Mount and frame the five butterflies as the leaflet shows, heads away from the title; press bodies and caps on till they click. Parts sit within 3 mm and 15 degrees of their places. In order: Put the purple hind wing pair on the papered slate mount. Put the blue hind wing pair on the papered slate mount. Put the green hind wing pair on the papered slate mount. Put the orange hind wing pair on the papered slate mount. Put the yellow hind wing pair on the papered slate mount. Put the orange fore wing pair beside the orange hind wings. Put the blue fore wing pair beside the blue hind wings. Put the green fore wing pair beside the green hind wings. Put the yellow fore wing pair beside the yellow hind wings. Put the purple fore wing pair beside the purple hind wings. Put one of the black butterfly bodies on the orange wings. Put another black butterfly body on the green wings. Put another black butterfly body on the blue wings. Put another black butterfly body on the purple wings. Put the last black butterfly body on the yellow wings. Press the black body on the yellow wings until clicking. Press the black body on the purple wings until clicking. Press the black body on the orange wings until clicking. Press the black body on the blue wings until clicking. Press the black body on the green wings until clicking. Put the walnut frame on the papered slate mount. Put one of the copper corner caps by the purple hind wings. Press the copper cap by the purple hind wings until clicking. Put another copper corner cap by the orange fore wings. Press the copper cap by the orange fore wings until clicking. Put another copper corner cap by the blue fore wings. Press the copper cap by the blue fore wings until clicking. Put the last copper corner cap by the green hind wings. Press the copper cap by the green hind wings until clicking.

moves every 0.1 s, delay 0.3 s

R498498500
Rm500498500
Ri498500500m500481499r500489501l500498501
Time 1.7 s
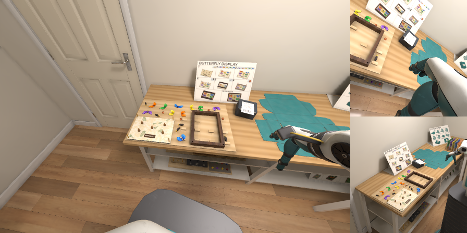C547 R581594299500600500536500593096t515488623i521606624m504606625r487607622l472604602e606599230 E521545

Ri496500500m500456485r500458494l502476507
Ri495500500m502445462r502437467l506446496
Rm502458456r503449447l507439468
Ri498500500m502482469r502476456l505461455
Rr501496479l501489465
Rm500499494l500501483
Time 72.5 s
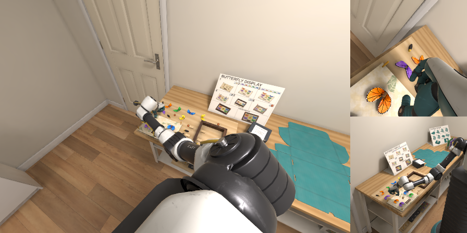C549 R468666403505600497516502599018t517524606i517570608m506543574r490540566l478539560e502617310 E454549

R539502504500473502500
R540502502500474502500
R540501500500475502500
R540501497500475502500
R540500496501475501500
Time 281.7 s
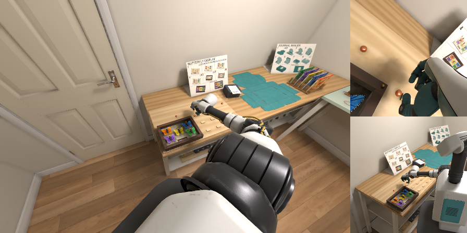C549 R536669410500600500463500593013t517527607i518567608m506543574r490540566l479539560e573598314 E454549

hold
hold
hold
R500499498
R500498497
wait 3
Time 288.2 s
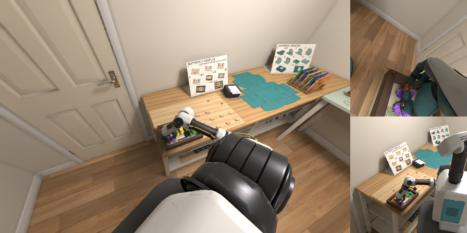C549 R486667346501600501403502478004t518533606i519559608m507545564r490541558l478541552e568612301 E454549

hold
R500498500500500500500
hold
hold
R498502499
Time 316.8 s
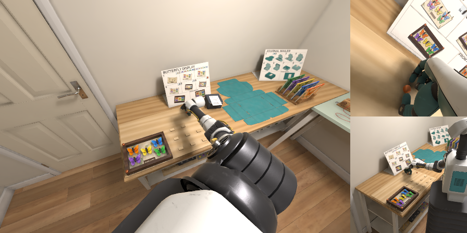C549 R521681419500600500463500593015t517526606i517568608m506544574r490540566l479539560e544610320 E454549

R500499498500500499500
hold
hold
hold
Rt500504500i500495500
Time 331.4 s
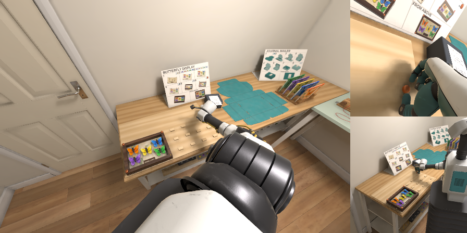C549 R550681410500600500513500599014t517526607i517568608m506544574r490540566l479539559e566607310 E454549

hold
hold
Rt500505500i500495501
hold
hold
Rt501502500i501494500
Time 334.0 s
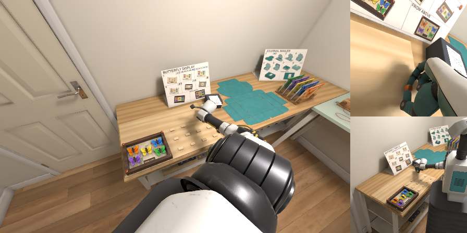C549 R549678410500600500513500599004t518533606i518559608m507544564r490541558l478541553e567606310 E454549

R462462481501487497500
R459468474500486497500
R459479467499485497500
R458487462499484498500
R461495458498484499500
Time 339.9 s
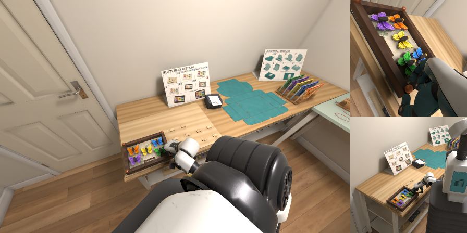C549 R491672326501600500421500562015t517526606i517568608m507544574r490540566l478540559e565623254 E454549

R499499500500500501500t500501500i501495500
R499500500501500501500t500503500i501495500
R500500500501500501500t500504500i500495500
R500501500501500501500t500504500i500495500
Rt500504500i500495500
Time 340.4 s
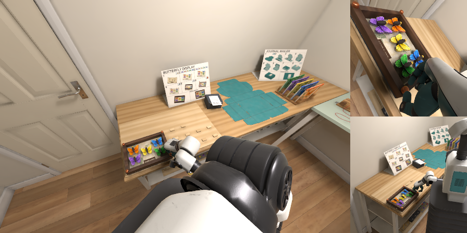C549 R491669326500600500421500562006t517531606i518560608m507544574r490540566l479539560e566622256 E454549

R500500500501500501500t500503500i501495500
Rt500503500
R499500500500500501500t500503500
R498501500t500504500
R499503500t500504500
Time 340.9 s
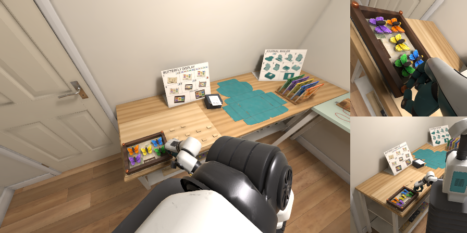C549 R491669326498600502421497562000t517536606i519553608m507544574r490540566l479539560e568621255 E454549

Rt500505499
Rt500502498i500497498m500500499r500500499l500500499
Rt501503497i501495497m500500498r500500498
Ri501496497l500500498
Rt501504498i501496498m500500498r500500498
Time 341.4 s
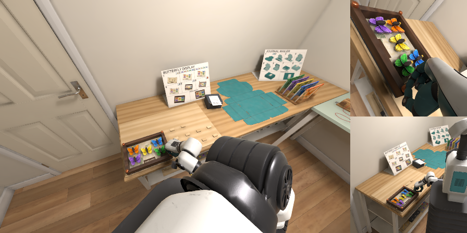C549 R492670327497600502421496562000t517540607i520551608m507544574r490540566l479539560e569620256 E454549

Rt500505498i500496498m500500498r500500498l501500498
R499501499i500495498m500500498
R499503499t501506497i501495497r500501498
R499506500t501507497i501494497m500500499l500501499
R499508500t501507496m500500499
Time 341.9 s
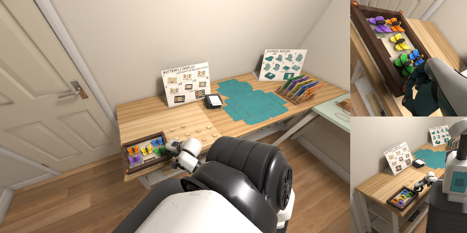C549 R492670326497600502421496562000t517540606i520550607m507544571r490540563l478539557e569620255 E454549

R499509499t501508497i500493497m500500498r500500499
R500509500t502509496i501493496r500500499l500500499
R500509499i501492496
Rt501509496r500500499
R500507499t501510496i500492496m500500499
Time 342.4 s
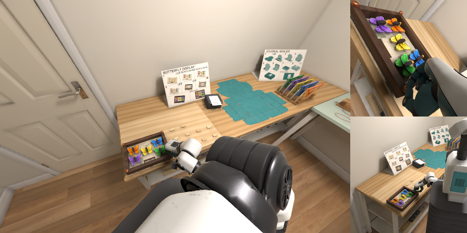C549 R491671327496600503421495562000t517540605i520550606m507544569r490541562l479540556e568621256 E454549

R500504499t502511496i501491496r500501499l501500499
R500501500t502511495i501491495r500501499
R500500500t502512494i501490494m500500499
R500499500r500500499
Rt503513493i502489493l500501499
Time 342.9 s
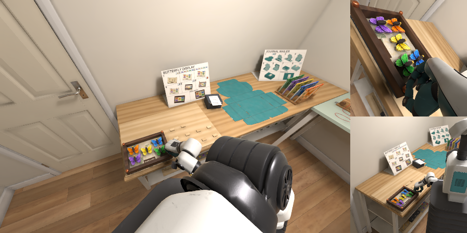C549 R491671327496600503421495562000t517540605i520550606m507544567r490541560l478540555e568621256 E454549

Ri502488492m500500499r500500499
Rt503514492
Ri503487491m500501499r500501499
R499499500
R499497500t502505499i501496499m500500501r500500501l501499501
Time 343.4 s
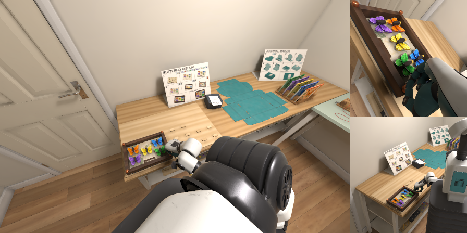C549 R492671326497600502421496562000t517540605i520550607m507544566r490542559l479541553e569620255 E454549

R499493500t499487508i497517508m500501504r500498503l500500502
R498488500t498472510i496531509m500499507r500499503l501498504
R498485501500501500500t497472508i497529508m499500506l501498504
R499480507500504499500t497483502i497520502m499499505r500500502
R499475515499509499500t499492500l500500502
R499469524499514499500i499504500r500500502
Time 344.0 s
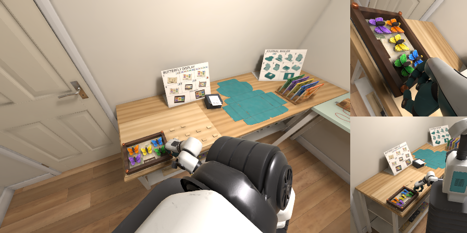C549 R492668326497600502421496562010t516529613i518564614m507545569r490541561l479540555e570620256 E454549

R500464531499517499500t501497500r499500502l500500501
R501462535500519499500t501499500l500500501
R502462535501519499500r500500502
R501468529501516500500
R500476521502512501500r500499501
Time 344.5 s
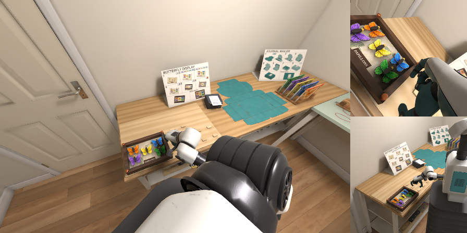C549 R492655335498600501434498575039t514510615i515584617m506544574r490541564l479539559e572619269 E454549

R499487511501507500500
R499495503
R498498499500501500500
R499499499
hold
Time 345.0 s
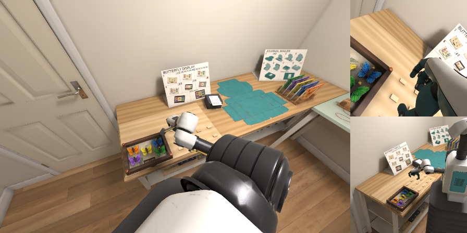C549 R494641348498600503454497589040t515509615i515585617m506544574r490540566l479539559e573615286 E454549

hold
hold
hold
hold
hold
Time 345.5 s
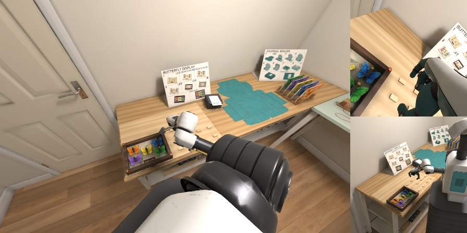C549 R494641348498600503455497589040t515509615i515585617m506544574r490540566l479539559e573615287 E454549

hold
hold
hold
hold
hold
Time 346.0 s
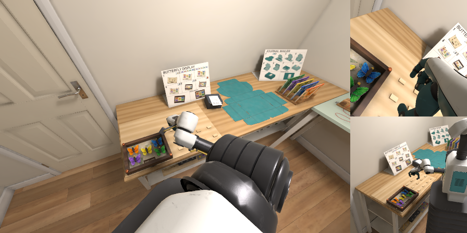C549 R494641348498600503455497589040t515509615i515585617m506544574r490540566l479539559e573615287 E454549

hold
hold
hold
hold
hold
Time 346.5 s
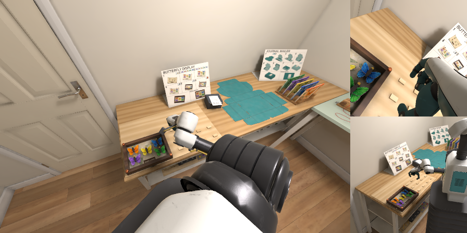C549 R494641348498600503455497589040t515509615i515585617m506544574r490540566l479539559e573615287 E454549

done
